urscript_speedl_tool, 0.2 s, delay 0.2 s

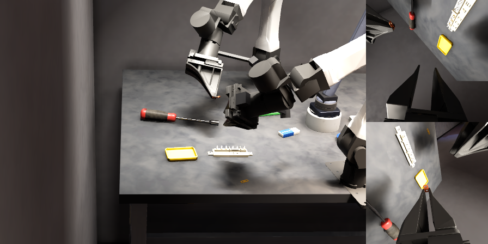R 120 692 1496, -20 61 -77, 1 -78 -63, 8. L 148 692 1354, -76 48 44, -1 67 -74, 30. Camera 1687, 2 46 89, 100 -5 0

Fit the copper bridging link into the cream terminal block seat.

speedl(in_tool([0.029, 0.020, 0.062, 0.65, -0.05, -0.11]), a=5) # right
rq_move(238) # right
speedl(in_tool([-0.062, 0.113, -0.039, -0.69, 0.21, 0.10]), a=5) # left
rq_move(155) # left
